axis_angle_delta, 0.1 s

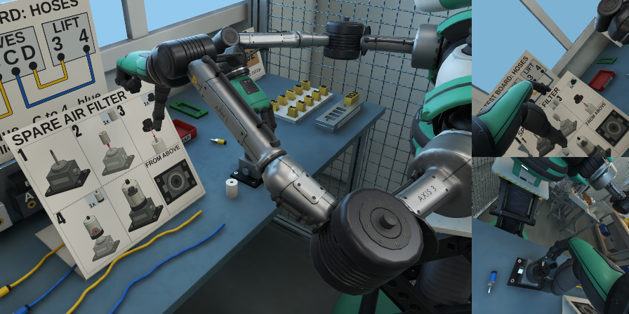R 471 54 123, 2 -1 -100, -88 48 -2, 51, tips 17 12 125, 24 78 125, 7 78 125, -10 43 56, -22 42 51. L 599 292 290, 42 -9 -90, -76 52 -40, 96, tips 15 12 123, 24 -105 124, 6 -106 125, -10 -40 67, -22 -39 60. Base. Camera 159 839 627, 35 -75 -56, -91 -42 -1

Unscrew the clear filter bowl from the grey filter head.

right position: 0.0 -0.1 -0.1; rotation: 0.02 -0.01 -1.00 26.5; gripper: 6.0; thumb: 0.0 -0.6 0.0; index: 0.0 0.8 0.0; middle: 0.0 0.7 0.0; ring: 0.0 -0.1 0.0; little: 0.1 -0.1 0.0
left position: 0.0 0.0 0.1; thumb: 0.0 0.0 0.0; middle: 0.0 0.0 0.0; ring: 0.0 0.0 0.0; little: 0.1 0.0 0.0
base: 0.0 0.0 0.0
